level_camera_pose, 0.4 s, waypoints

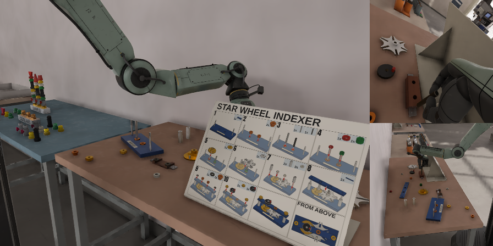R 212 339 880, 0 100 0, 23 0 -97, 0, tips 22 41 128, 25 67 131, 8 54 76, -13 51 68. Base. Camera 442, 0 27 96, 100 1 0
R553585470500600500523500403000t500500500i500500500m500500500r500500500 B500500500

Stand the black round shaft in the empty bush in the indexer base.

R521581494500600500560500420000t501506498i501493497
